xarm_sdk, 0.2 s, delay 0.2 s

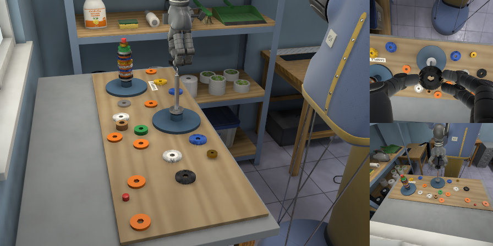R 612 -136 237, 1 0 -100, -18 98 0, 46, tips 0 -37 161, 15 32 161, -15 32 161. Base. Camera 731 975 668, -11 -85 -51, -99 12 2
arm.set_servo_cartesian([612.4, -135.8, 236.8, 179.9, 0.5, -169.9])
arm.set_gripper_position(256)
arm.move_thumb(0.0, -36.6, 160.5)
arm.move_index(15.2, 31.6, 160.9)
arm.move_middle(-15.2, 32.1, 160.8)
base.move(0.0, 0.0, 0.0)

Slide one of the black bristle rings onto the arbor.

arm.set_servo_cartesian([613.1, -134.4, 207.8, 179.8, 0.4, -169.4])
arm.set_gripper_position(174)
arm.move_thumb(0.0, -29.6, 157.5)
arm.move_index(15.2, 26.6, 158.9)
arm.move_middle(-15.2, 26.1, 158.8)
